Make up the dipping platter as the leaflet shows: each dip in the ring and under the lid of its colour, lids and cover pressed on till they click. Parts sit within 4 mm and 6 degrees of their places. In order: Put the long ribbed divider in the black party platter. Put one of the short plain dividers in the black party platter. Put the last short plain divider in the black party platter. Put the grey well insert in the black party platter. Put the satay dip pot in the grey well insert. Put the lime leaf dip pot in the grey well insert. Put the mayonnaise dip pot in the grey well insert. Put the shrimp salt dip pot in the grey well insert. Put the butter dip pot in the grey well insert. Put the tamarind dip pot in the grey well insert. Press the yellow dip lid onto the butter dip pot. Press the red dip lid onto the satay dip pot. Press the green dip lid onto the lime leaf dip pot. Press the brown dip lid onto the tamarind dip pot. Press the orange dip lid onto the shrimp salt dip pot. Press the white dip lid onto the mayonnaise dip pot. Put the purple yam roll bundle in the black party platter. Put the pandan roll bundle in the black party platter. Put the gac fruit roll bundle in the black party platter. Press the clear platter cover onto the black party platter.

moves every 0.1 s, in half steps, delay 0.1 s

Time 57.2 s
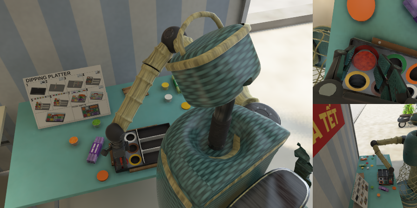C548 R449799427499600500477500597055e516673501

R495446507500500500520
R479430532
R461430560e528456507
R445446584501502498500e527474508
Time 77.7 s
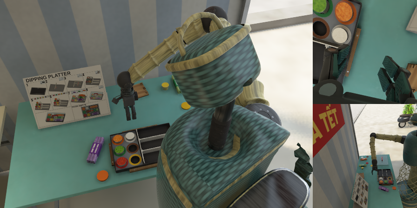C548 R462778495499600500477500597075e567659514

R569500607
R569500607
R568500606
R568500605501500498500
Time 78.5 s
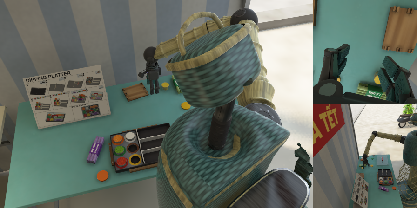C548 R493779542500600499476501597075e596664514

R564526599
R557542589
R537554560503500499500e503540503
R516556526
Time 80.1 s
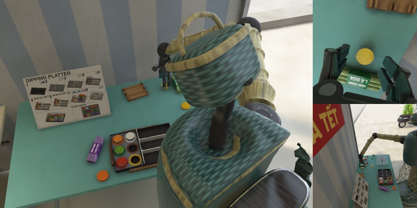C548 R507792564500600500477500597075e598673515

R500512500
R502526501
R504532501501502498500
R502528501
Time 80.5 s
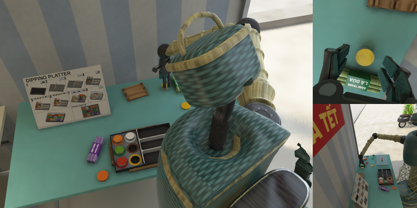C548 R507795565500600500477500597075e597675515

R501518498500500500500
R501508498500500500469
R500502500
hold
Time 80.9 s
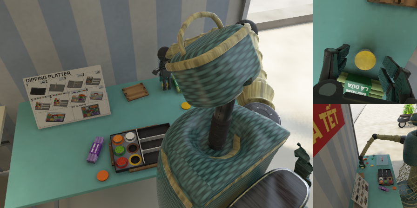C548 R508799565501600500477500597073e596677515

hold
R498494499
R498468499
R499434497500500500496
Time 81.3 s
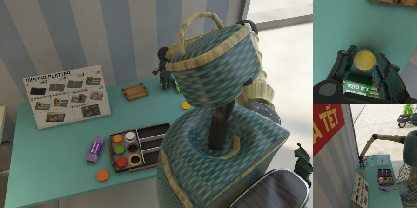C548 R508799565501600500477500597047e596675515

R495404481
R488390461
R477404433
R469428406
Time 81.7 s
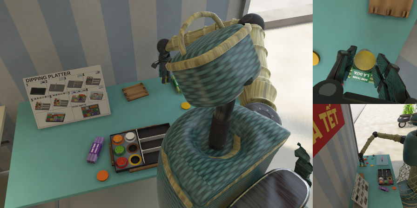C548 R506781561500600501477499597047e602667514

R463456386
R462478379
R461492375
R461498375e480490503
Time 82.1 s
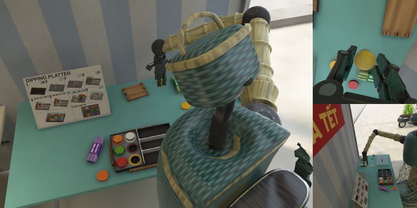C548 R499770539501600501477499597047e603658512

R459500374
R459500374
R459500376
R459500376
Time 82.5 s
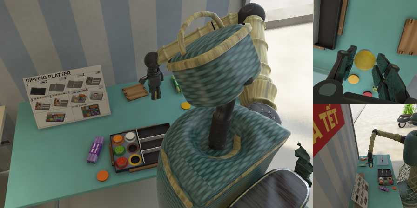C548 R491770512501600501477499597047e596655513

R461500375
R461500375e432496503
R461500375
R460500379
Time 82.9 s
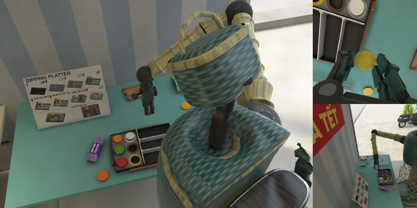C548 R482770485501600501477499597047e582653513

R460498379
R461500377e405502495
R461508377
R462522379
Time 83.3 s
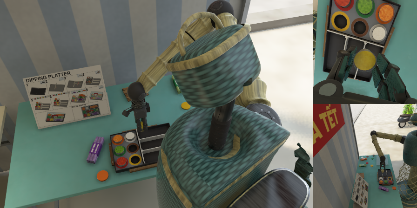C548 R472770455501600501478499597047e555652512

R464542389
R470562407
R482568443
R492562476e468554498
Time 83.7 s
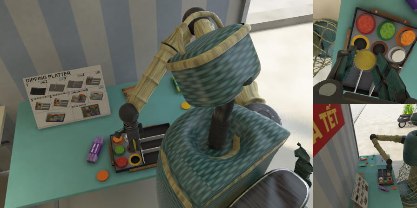C548 R465781433501600501477499597047e533661507

R500536496e496534505
hold
hold
hold
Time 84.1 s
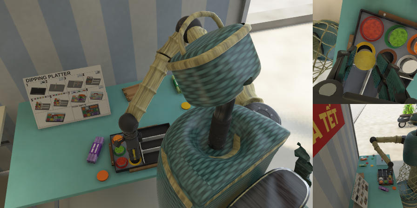C548 R465787431501600500477500597047e532665507

R500522500499500502500
R502546501
R502552501499500502500
R500546500
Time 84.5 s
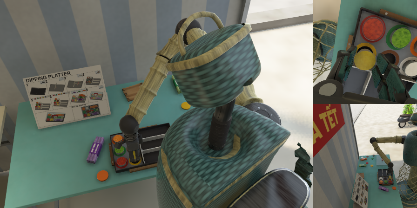C548 R465794431500600500477500597047e531671508

R501528498
R501510498502500501510
R500502500500500500508
hold
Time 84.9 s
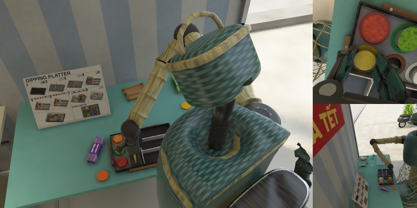C548 R465799431499600501477499597054e530674507

hold
R500494500
R500474500
R500448500
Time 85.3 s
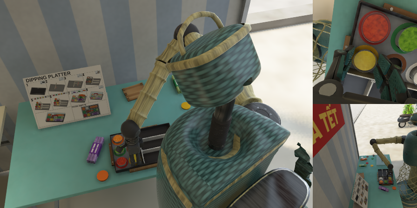C548 R465798431500600500477500597055e531672508

R500420500
R500406500e529434503
R501418498e527448502
R501442498500500500500
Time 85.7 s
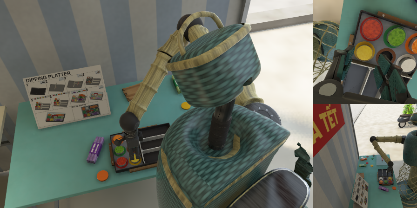C548 R465783432499600500477500597055e534662508

R500472500
hold
hold
hold
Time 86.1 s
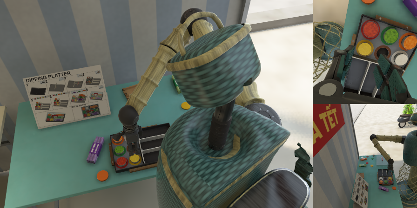C548 R465775431499600500477500597055e537657508

hold
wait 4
B500500496
B498500485
B496500470
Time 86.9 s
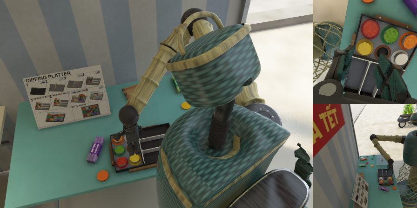C548 R467775433499600500479500598055e540657507

R504498500 B495500455
R506498502 B493500442
B492500435
B492501430
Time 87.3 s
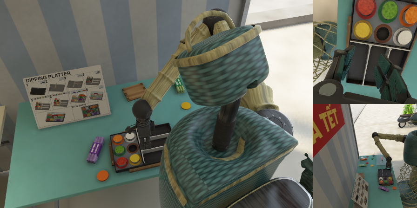C548 R485775442499600500495500600055e569657503

B491501430
B492500437
B493500445
B494500456
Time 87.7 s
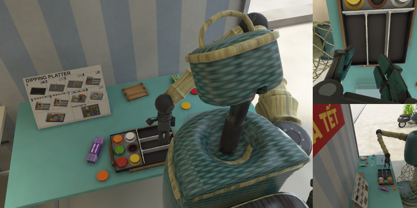C548 R506775447499600500513500599055e596657495

B496500470
R496500499 B499500486
hold
hold
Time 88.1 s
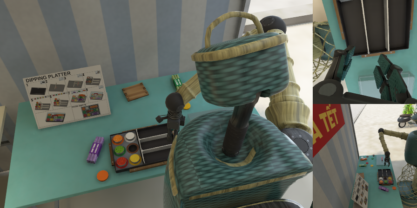C548 R514775449499600500520500598055e611657488

hold
R501498498
hold
hold
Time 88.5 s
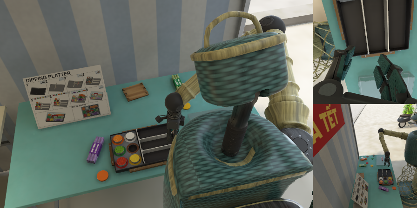C548 R514775449499600500520500598055e611657488

R524500520500498500520
R554500543500494500500
R582500565500490500500
R598502578500488500500e621492471
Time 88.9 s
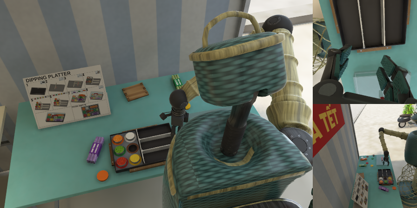C548 R522775455499600500517500599075e618656487

R603502582500488500500e624496463
R605502582501488498500e613494459
R603502582501488498500e603496457
R602502584501490498500e598500455
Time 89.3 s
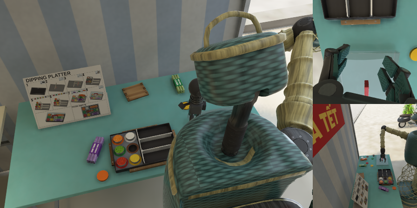C548 R547776475499600500506500600075e650654477

R605502582501490498500e590502452
R605502582501488498500e586504450
R602500584501488498500e574508454
R602502584501488498500e567506456
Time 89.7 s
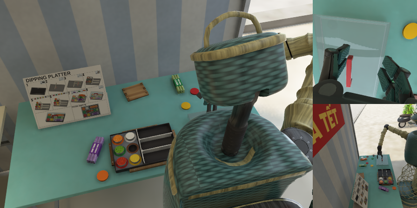C548 R571776494499600499498501600075e669655466

R601502583501488498500e557512460
R601500583501488496500
R601500583501488498500
R601502583501488498500
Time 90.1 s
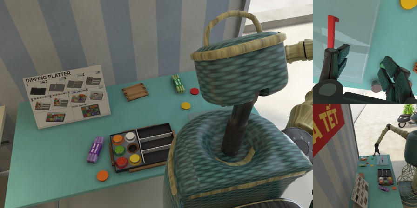C548 R590777510500600499489501599075e679657459

R602506584501490498500
R601512581503490499500
R596530579503488499500
R586548571501490498500e502536505
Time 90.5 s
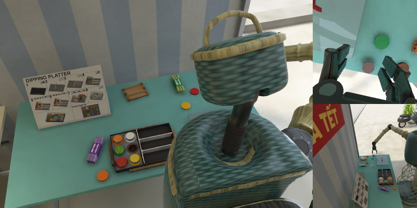C548 R613779527499600499481501598075e686660454

R554560547501494496500
R523560522
R504536506
hold
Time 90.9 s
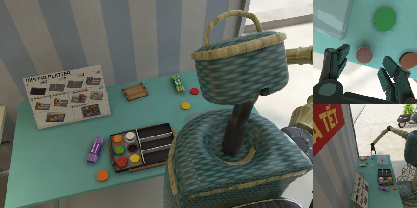C548 R624792536501600499477501597075e685667456

R495498496502500501500
hold
R498502499
R500514500
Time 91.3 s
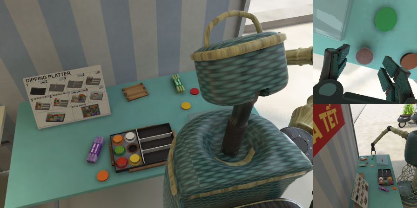C548 R624792536500600500477500597075e685668456

R503528499
R501532498
R500528500
R500518500
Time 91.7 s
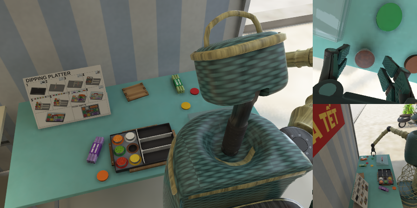C548 R624798536500600499477501597075e684670458

R499510497500500500469
hold
hold
hold
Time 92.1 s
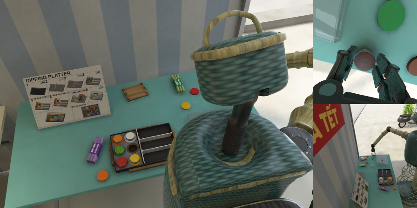C548 R624800536500600500477501597047e683671458

R498494499
R498466499500500500496
R496434499
R484404492
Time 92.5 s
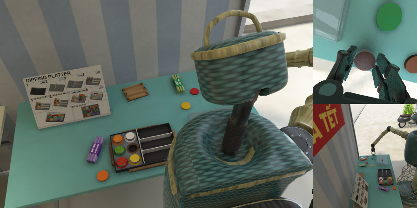C548 R624795536500600500477500597047e684670458

R467390480
R436402466
R411426452
R393456445
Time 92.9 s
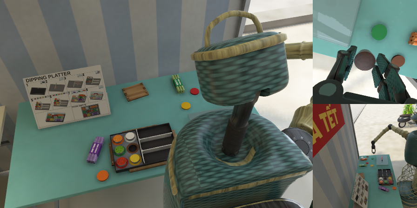C548 R611772529500600500477500597047e686658453

R388478441e466480527
R387492438e459486533
R385498437e450486538
R383498436
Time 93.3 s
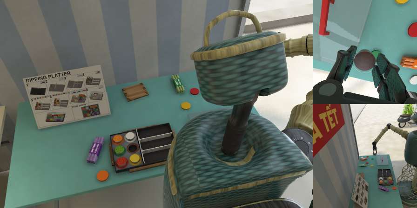C548 R587770516501600500477500597047e676654461

R381498438
R382500438
R385500437
R385500437e418494545
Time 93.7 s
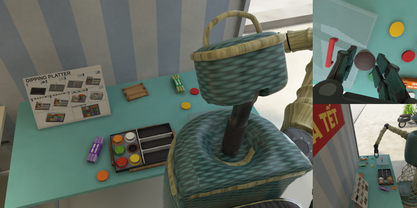C548 R565770504501600500477500597047e664651468

R385500437e414496543
R385500437e401496543
R384498439e397492539
R383500436e395498536
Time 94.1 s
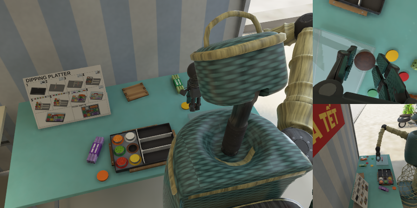C548 R536770489501600500477500597047e638649480

R384498439e393502531
R386498440e386504526
R386500440
R387500438
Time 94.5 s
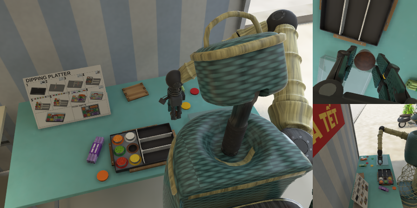C548 R514769477501600500477500597047e619649485

R387500438
R386498440
R387502438
R387508438e384522495
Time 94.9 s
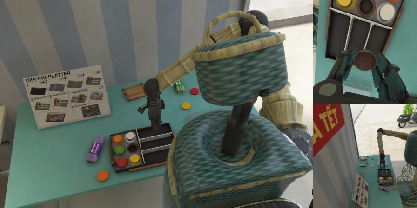C548 R486770462501600500477500597047e586650487

R389518439e385532491
R398542447
R413566455
R446570472
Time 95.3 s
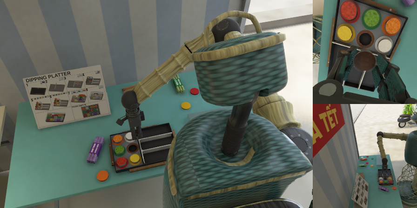C548 R464779450502600500477501597047e561660484

R478562489
R499536497
R504510501
R502500501
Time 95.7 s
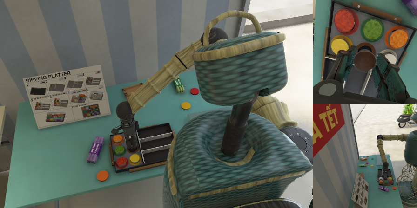C548 R461787449501600500477500597047e556666484

hold
hold
hold
R502500501
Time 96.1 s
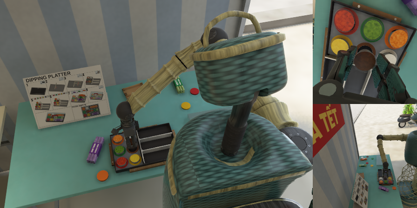C548 R461787449500600500477500597047e556666484

R503500503
hold
R500498500
hold
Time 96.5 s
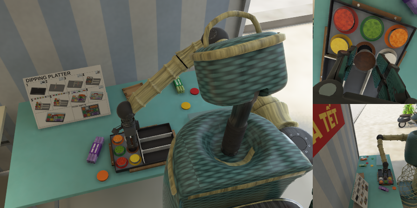C548 R461787449500600500477500597047e557666484

hold
R501524498499500502500
R501546498
R500552500501500503500
R497544501
